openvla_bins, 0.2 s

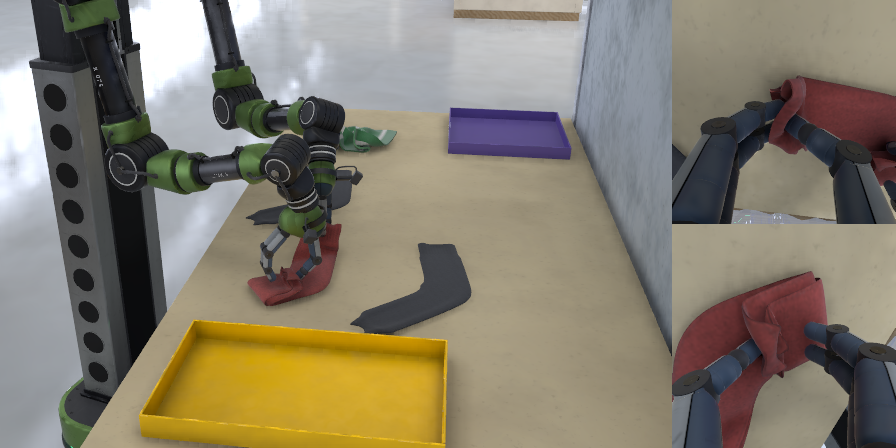R -100 96 1506, -32 90 31, -89 -18 -41, 37, tips 0 -28 146, 12 26 146, -12 26 147. L -30 10 1641, 0 91 42, -1 42 -91, 0, tips 0 7 144, 12 -7 147, -12 -8 147. Base. Camera 1571, 0 -90 -43

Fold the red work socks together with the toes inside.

132 127 129 135 136 110 73 128 128 128 128 128 128 128 128 128 128 128 128 128 128 128 0 128 128 128 128 128 128 128 128 128 128 128 128
